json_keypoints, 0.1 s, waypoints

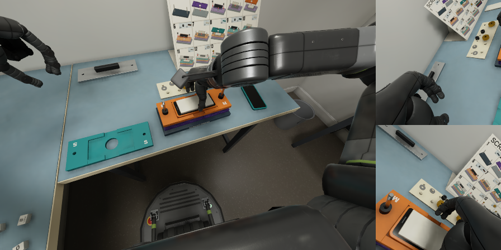R 445 -109 87, 1 3 -100, 99 16 2, 71, tips 15 3 124, 24 89 126, 7 89 125, -10 41 62, -22 40 57. L 466 243 201, -1 0 -100, -90 44 1, 27, tips 15 -26 124, 23 -68 125, 6 -68 126, -10 -40 66, -21 -39 59. Base. Camera 177 -15 402, 47 -14 -87, -20 -98 5
{"right": {"points": [443.5, -111.8, 206.9, 400.3, -116.2, 86.1, 490.3, -101.2, 87.8], "thumb": [15.1, 2.7, 124.4], "index": [24.2, 88.7, 125.7], "middle": [6.7, 89.2, 124.8], "ring": [-9.7, 40.6, 62.4], "little": [-21.8, 39.9, 57.2]}, "left": {"points": [466.4, 242.8, 321.3, 444.5, 253.0, 201.4, 486.8, 232.3, 201.2], "thumb": [14.6, -25.7, 124.4], "index": [23.5, -67.7, 125.4], "middle": [6.2, -67.8, 125.6], "ring": [-10.1, -40.0, 65.8], "little": [-21.2, -39.0, 59.2]}, "base": [0.0, 0.0, 0.000]}

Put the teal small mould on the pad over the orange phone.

{"right": {"points": [444.9, -111.1, 207.9, 401.1, -116.2, 87.5, 490.2, -101.4, 88.3], "thumb": [15.3, 4.0, 124.4], "index": [24.2, 89.0, 125.7], "middle": [6.7, 89.4, 124.8], "ring": [-9.7, 40.6, 65.4], "little": [-21.7, 39.5, 58.7]}, "left": {"points": [466.0, 243.3, 321.6, 443.9, 253.7, 201.8, 486.6, 232.8, 201.5], "thumb": [14.7, -25.6, 124.4], "index": [23.5, -68.1, 125.4], "middle": [6.2, -67.9, 125.6], "ring": [-10.2, -39.9, 65.8], "little": [-21.5, -38.8, 58.8]}, "base": [0.2, 0.0, 0.000]}
